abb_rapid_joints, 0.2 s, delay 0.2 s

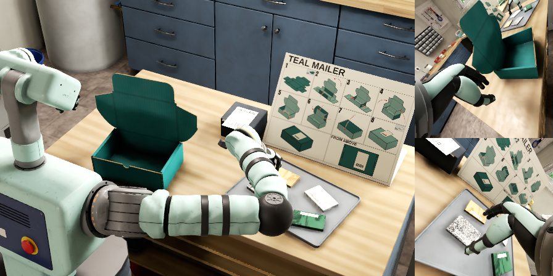R joints 56 78 -52 111 75 -84 96, 529 -345 83, 0 0 -100, 94 -34 0, 78, tips 13 -6 104, 18 84 105, 3 85 105. L joints 76 101 -69 122 123 -48 11, 435 272 172, -5 -14 -99, -79 62 -4, 24, tips 13 -21 105, 18 -58 106, 3 -57 105. Torso joints 257. Base. Camera -608 -815 1178, 68 39 -62, 48 -88 -2
T_ROB_R: MoveAbsJ [56.1,78.5,-52.3,110.7,75.0,-84.5,96.3], vmax, fine, tool0;
T_ROB_R: g_MoveTo 78.1;
T_ROB_R: Set_thumb [12.9,-6.0,104.3];
T_ROB_R: Set_index [17.7,84.4,105.3];
T_ROB_R: Set_middle [3.1,85.0,105.4];
T_ROB_L: MoveAbsJ [75.6,100.7,-68.9,121.7,123.3,-48.2,11.2], vmax, fine, tool0;
T_ROB_L: g_MoveTo 24.0;
T_ROB_L: Set_thumb [12.7,-20.9,104.6];
T_ROB_L: Set_index [18.0,-57.7,105.6];
T_ROB_L: Set_middle [3.3,-57.3,105.0];
Set_torso [257.0];
Set_base [0.0,0.0,0.0];

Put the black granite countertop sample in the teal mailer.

T_ROB_R: MoveAbsJ [54.1,76.6,-53.0,109.0,71.3,-82.2,96.0], vmax, fine, tool0;
T_ROB_R: g_MoveTo 78.2;
T_ROB_R: Set_index [17.7,84.2,105.4];
T_ROB_R: Set_middle [3.2,85.3,105.4];
T_ROB_L: Set_thumb [12.7,-21.0,104.0];
T_ROB_L: Set_index [17.9,-58.2,105.5];
T_ROB_L: Set_middle [3.0,-57.9,105.8];
Set_base [0.2,-0.1,0.0];
